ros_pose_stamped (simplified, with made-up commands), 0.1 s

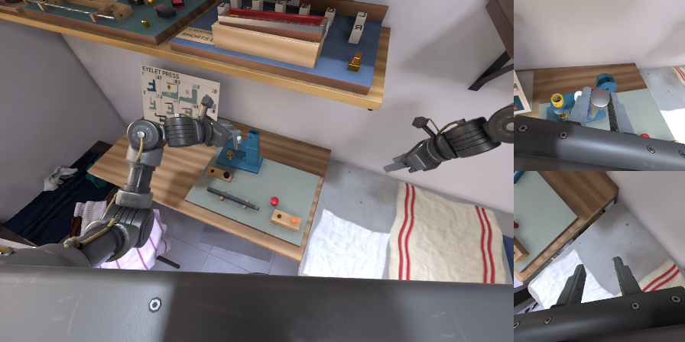R 515 -426 1055, 28 24 -93, 65 -76 0, 44. L 614 100 1089, 61 -55 -57, -67 -75 0, 27. Base. Head 2 57. Camera 121 3 1600, 54 2 -84, 3 -100 0
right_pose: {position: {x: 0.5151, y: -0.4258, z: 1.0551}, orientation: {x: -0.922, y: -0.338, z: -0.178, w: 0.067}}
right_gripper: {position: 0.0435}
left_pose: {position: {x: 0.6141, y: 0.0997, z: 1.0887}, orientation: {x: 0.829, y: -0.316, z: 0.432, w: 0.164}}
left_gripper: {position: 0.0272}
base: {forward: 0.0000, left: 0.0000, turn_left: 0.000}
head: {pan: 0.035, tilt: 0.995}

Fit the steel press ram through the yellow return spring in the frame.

right_pose: {position: {x: 0.5148, y: -0.4263, z: 1.0548}, orientation: {x: -0.922, y: -0.338, z: -0.178, w: 0.067}}
left_pose: {position: {x: 0.6591, y: 0.1301, z: 1.1126}, orientation: {x: 0.845, y: -0.270, z: 0.440, w: 0.140}}
left_gripper: {position: 0.0002}
head: {pan: 0.037, tilt: 0.994}
